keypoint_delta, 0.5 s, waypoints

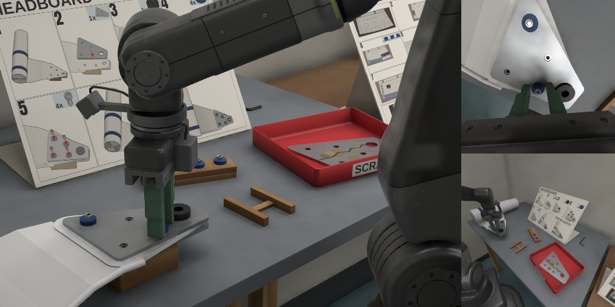R -84 461 841, 0 100 0, 22 0 98, 27. Base. Camera 530, 0 40 92, 100 -1 0

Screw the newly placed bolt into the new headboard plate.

R499491500
